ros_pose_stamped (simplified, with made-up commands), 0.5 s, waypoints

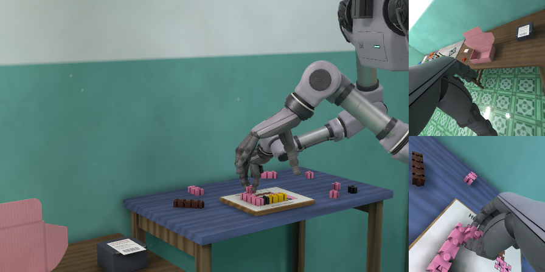R 314 -497 59, -1 0 -100, 52 -86 0, 18, tips 15 29 124, 22 63 125, 5 62 125, -12 43 56, -28 40 51. L 393 287 310, 2 2 -100, -95 32 -1, 96, tips 15 12 123, 26 -105 124, 5 -106 125, -16 -106 122, -40 -102 103. Base. Camera 626 1558 611, -7 -98 -18, -100 8 -1
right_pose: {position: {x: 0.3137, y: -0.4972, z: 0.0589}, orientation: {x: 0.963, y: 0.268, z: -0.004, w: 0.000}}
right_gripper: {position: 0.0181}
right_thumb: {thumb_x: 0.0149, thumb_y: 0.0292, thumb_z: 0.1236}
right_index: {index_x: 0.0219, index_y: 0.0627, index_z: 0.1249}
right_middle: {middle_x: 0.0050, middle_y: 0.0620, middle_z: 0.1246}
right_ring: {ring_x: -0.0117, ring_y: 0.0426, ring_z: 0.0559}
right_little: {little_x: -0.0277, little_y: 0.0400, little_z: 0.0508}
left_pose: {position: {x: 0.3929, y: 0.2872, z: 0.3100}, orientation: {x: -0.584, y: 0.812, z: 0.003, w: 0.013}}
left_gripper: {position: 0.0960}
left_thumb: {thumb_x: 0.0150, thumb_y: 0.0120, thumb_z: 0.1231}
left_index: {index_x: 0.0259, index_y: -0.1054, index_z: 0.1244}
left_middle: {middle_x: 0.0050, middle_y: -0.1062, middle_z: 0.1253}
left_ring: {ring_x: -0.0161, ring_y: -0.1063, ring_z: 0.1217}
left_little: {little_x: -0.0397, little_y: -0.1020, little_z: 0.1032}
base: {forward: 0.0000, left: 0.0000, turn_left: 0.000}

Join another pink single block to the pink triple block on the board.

right_pose: {position: {x: 0.3139, y: -0.4971, z: 0.0493}, orientation: {x: 0.963, y: 0.268, z: -0.004, w: 0.000}}
right_gripper: {position: 0.0034}
right_thumb: {thumb_x: 0.0189, thumb_y: 0.0621, thumb_z: 0.1091}
right_index: {index_x: 0.0208, index_y: 0.0455, index_z: 0.1181}
right_middle: {middle_x: 0.0050, middle_y: 0.0464, middle_z: 0.1169}
right_ring: {ring_x: -0.0116, ring_y: 0.0426, ring_z: 0.0558}
right_little: {little_x: -0.0275, little_y: 0.0401, little_z: 0.0508}
left_pose: {position: {x: 0.3929, y: 0.2872, z: 0.3100}, orientation: {x: -0.587, y: 0.810, z: 0.003, w: 0.012}}
